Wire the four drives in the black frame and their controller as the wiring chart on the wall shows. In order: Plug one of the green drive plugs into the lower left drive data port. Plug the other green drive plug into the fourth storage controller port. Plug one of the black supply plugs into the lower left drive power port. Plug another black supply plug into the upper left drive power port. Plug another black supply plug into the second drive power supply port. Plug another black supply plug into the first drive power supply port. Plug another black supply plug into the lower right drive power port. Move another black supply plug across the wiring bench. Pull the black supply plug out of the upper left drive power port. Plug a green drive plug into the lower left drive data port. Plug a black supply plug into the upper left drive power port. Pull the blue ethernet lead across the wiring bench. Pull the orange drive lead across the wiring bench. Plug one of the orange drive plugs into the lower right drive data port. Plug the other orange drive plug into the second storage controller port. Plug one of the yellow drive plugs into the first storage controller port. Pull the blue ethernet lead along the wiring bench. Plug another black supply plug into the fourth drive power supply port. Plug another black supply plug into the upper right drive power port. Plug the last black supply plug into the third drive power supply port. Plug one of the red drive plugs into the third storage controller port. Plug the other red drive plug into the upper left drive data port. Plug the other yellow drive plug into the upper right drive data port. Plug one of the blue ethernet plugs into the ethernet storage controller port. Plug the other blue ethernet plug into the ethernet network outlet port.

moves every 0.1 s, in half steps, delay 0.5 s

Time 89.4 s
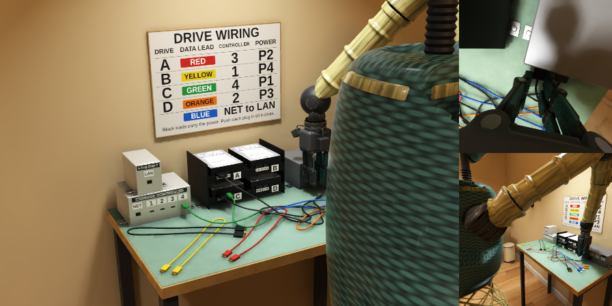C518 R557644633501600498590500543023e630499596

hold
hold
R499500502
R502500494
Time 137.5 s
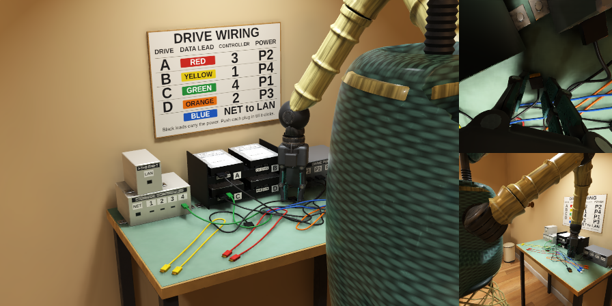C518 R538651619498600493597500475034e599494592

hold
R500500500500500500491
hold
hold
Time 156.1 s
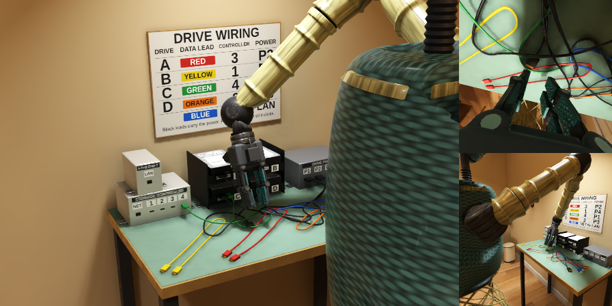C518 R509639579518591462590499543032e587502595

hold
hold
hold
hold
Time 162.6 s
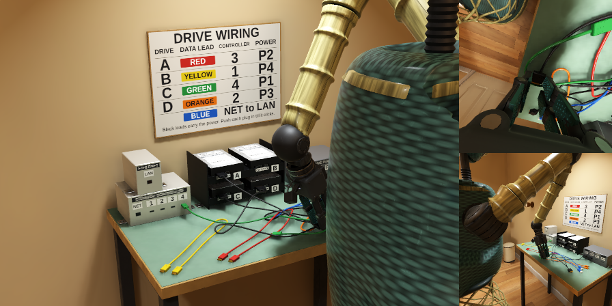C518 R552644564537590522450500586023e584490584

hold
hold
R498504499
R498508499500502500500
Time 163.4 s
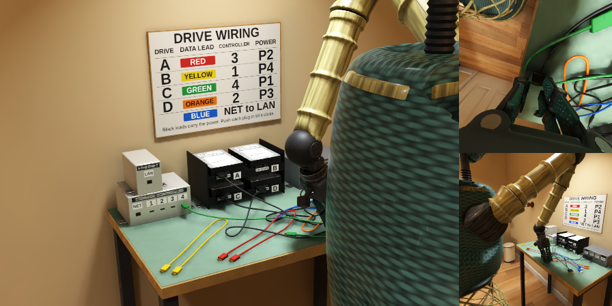C518 R559648566539590521453500588023e586492587

hold
hold
hold
hold
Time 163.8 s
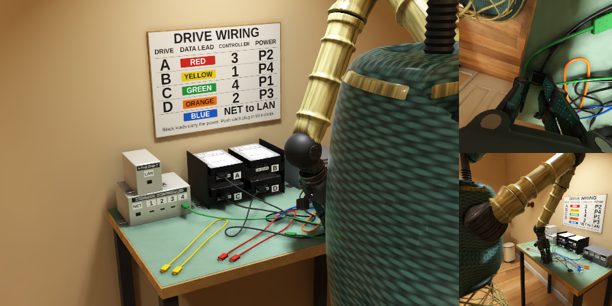C518 R559649566539590521453500588023e585493587

hold
hold
R498496499
R493484496
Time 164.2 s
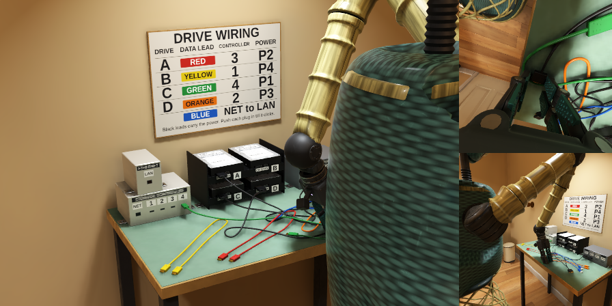C518 R559650566539590520454500589029e585493587

R488470492
R487456491
R487452494e528468483
R492468497
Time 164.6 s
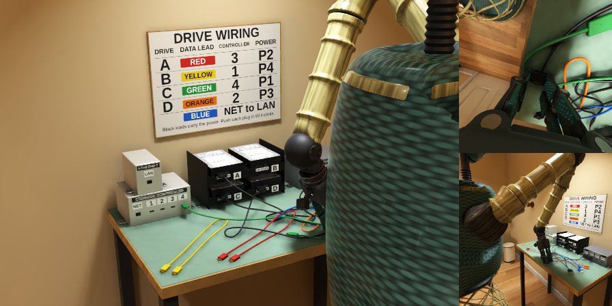C518 R559650566539590520454500589030e585493587

R498490499
hold
hold
R484476506499510502500
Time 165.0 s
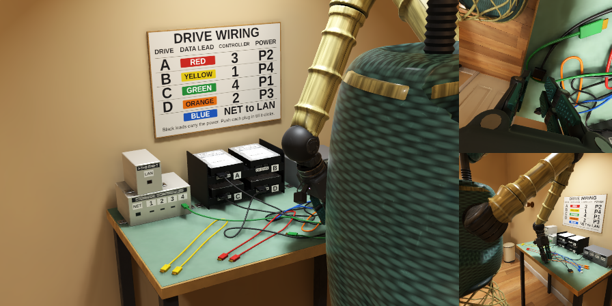C518 R557644565539590521453500588030e587488584

R461452515498524506503
R433440526498550511500e548490503
R410442532496572514500e540502512
R402454534496582517500e523508513
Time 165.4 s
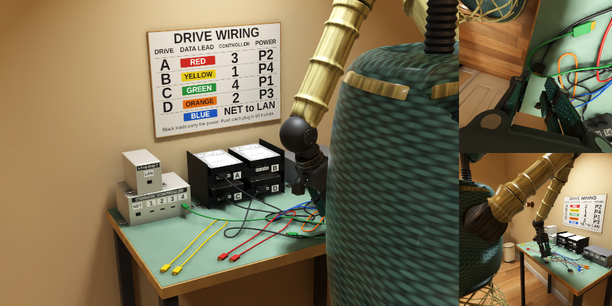C518 R556639565539590520453500589030e590486583

R399462534501586517500e509506508
R400468533503586517500e497502501
R399470537505586518503e486496493
R393476547508586517500e470494488
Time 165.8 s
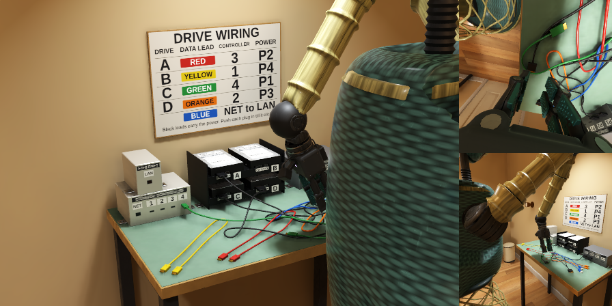C518 R548631568538592512472499596033e596483582

R390484559512584515500e455494485
R394498574511570512500e443506492
R405508584511554509500e439520498
R423516581510536507500e448528507
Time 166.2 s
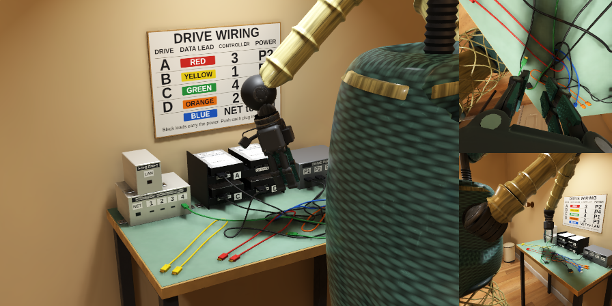C518 R527622575527596491534499594033e598484583

R446520568507520504500
R466518549503510502500
R481514533
R492508516
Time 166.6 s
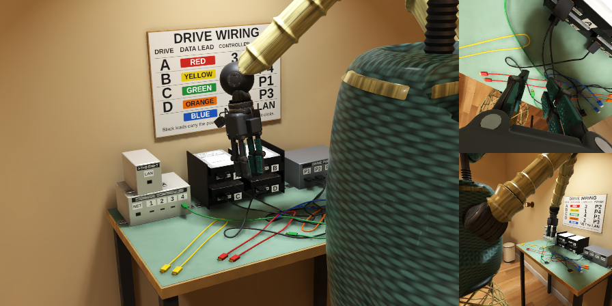C518 R504618588510599487580500559036e589484581

hold
R498500499502500501500
hold
hold
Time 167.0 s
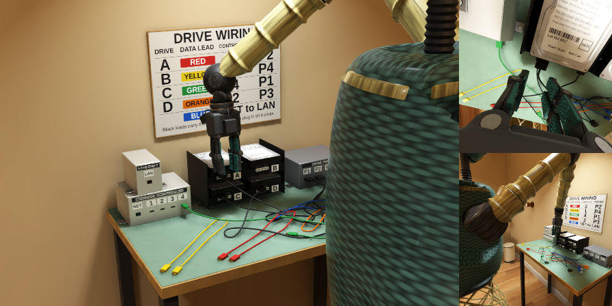C518 R491622602505599489590500543036e580490583

hold
hold
hold
hold
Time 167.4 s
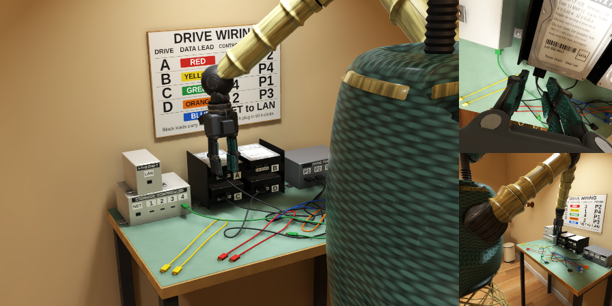C518 R490623605505599490590500543036e579492584

R502510501500502500496
R501520503502502501495
R499522502
R500516500500500500500
hold
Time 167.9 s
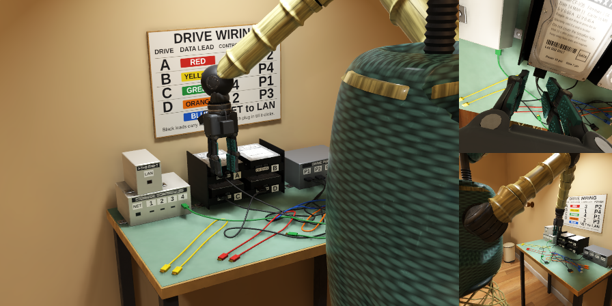C518 R490623605505599490590500543036e578492584

hold
R500500500500500500484
hold
hold
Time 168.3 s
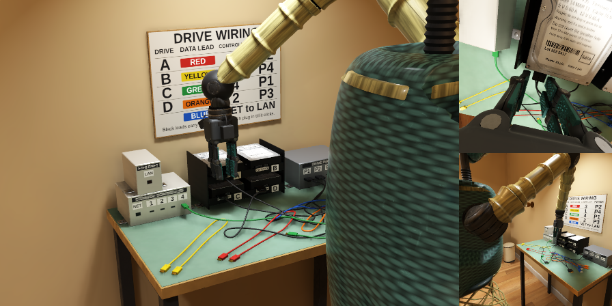C518 R490627605504599491591500542031e577493584

hold
hold
R498500499500500500490
hold
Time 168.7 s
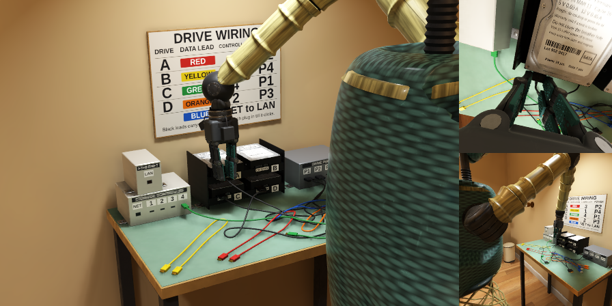C518 R490627605504599491591500542023e577493585

hold
R501500496
R504500491
R506500483
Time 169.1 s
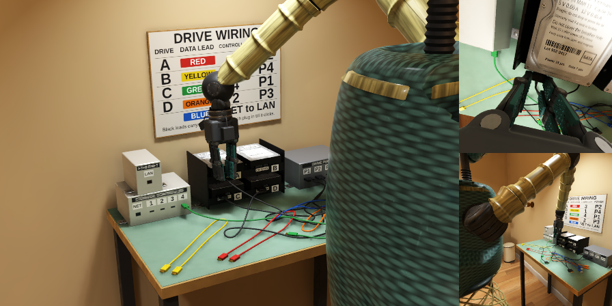C518 R490627605504599491591500542023e577493585

R511500476
R511498472
R511498476e508494498
R506500487
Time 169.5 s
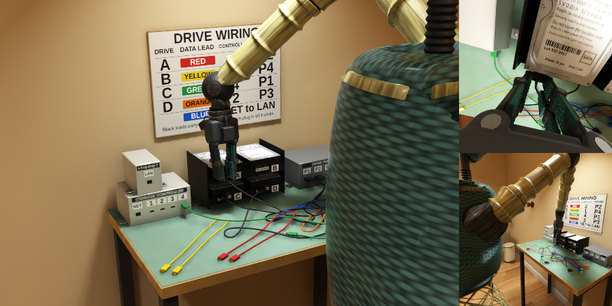C518 R490627605504600491591500542022e577493584

hold
hold
hold
R516500498502516501500
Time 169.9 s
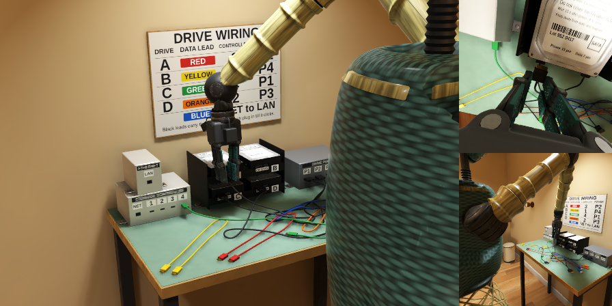C518 R492627600504600491591500542022e577491583

R534502499504534501500
R553500499506548502500
R567502503509560501500e515452462
R572506511507566500500
R572510518504568498500
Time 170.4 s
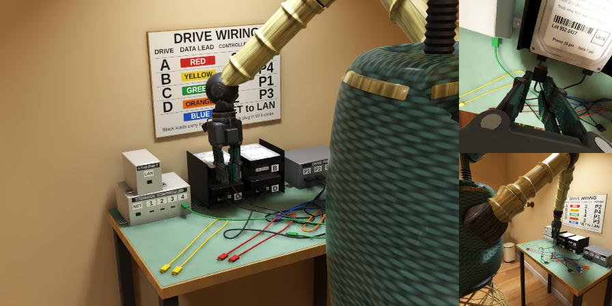C518 R493627599504599491591500542022e578491583

R570514524501568498500
R571516530501568498500
R576522538501568498500e508490491
R577528543501564498500
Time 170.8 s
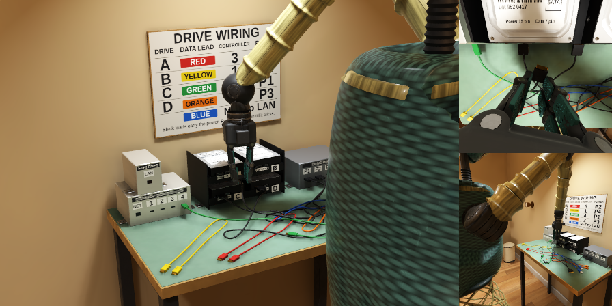C518 R503628600500600494600500509022e581482577

R575542546500552500500
R566554545500540500500
R546560535501524498500
R526556522501510498500
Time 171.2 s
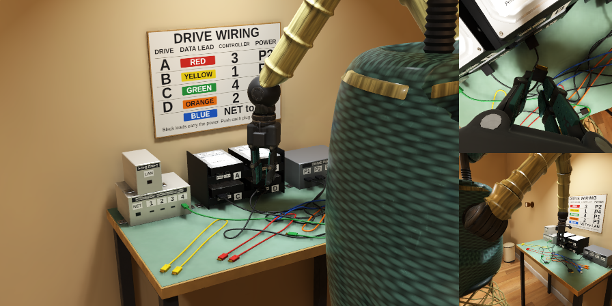C518 R519631605498600496591500458022e582477571

R512542510503504499500
R505528503
R502514501
hold
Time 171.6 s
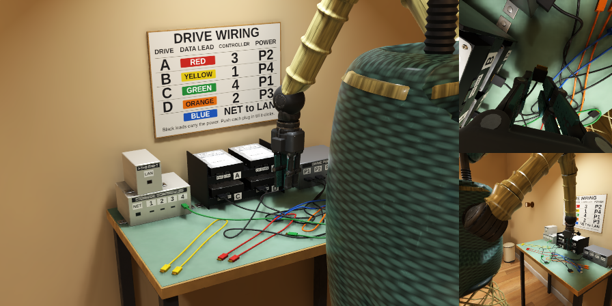C518 R535640614497600497567500426022e585480575

hold
hold
R499502497e506502506
R498506499e503506507
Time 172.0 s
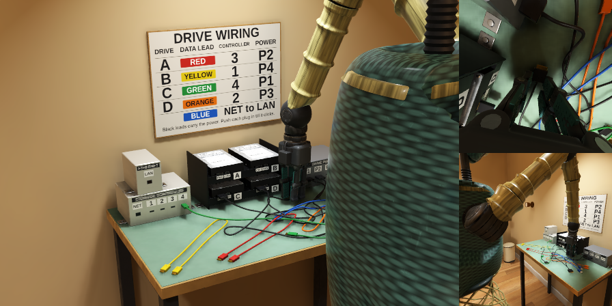C518 R539649618497600498563500422022e581485580

R500510500
R500510500498500499510
R500500500500500500507
R500498500
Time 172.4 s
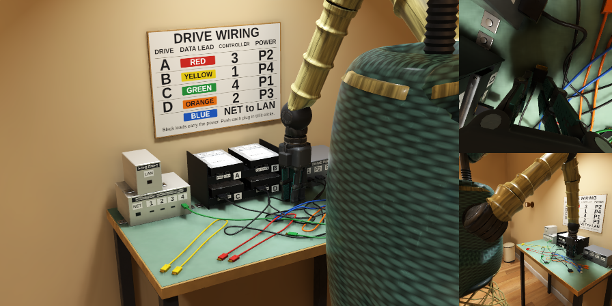C518 R539650618497600498563501422022e581486580

hold
hold
hold
hold
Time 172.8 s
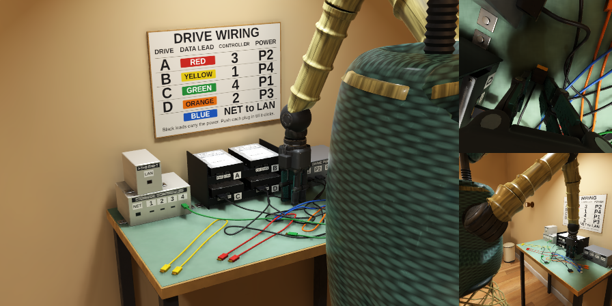C518 R539651618497600498563500422031e581487581

hold
hold
R500496500
R500486500
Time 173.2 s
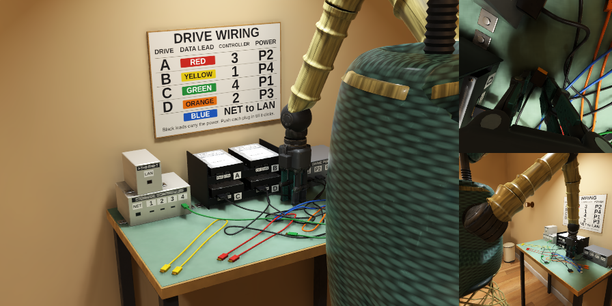C518 R539651618497600498563500422030e581487581

R498476499
R498482499
hold
hold
R500500500
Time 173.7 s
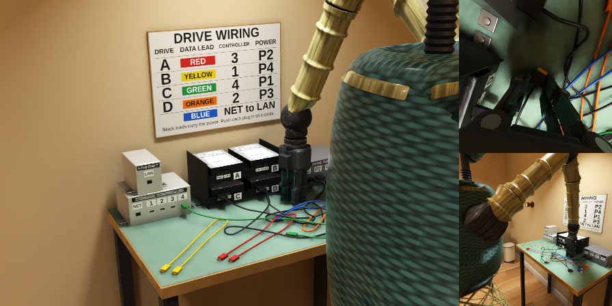C518 R539651618497600498563500422030e581487581

hold
hold
R501498498
hold
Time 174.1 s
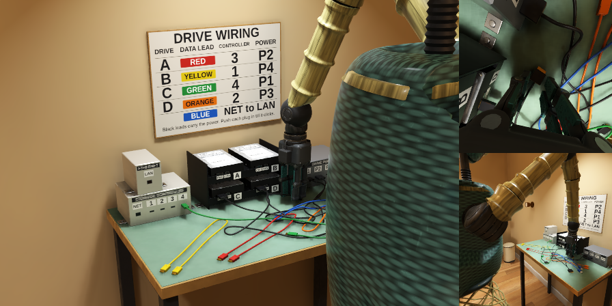C518 R539648618497600498563500422030e582485579

hold
hold
hold
R499472497500498500500
